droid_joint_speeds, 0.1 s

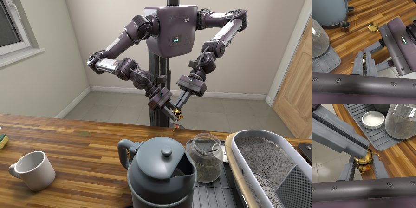R joints -21 56 22 118 -50 -11 61, 506 -322 83, 70 37 -62, 47 -88 0, 35. L joints 95 -8 -109 70 -20 8 98, 508 -316 133, 13 -78 -62, -99 -17 0, 4. Torso joints 775. Camera 922 -678 495, -71 44 -54, 54 84 -3

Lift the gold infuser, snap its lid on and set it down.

[0.00, 0.00, 0.00, 0.00, 0.00, 0.00, 0.00, 1.00, -0.02, 0.00, -0.01, 0.00, 0.01, -0.01, -0.01, 1.00, 0.000]
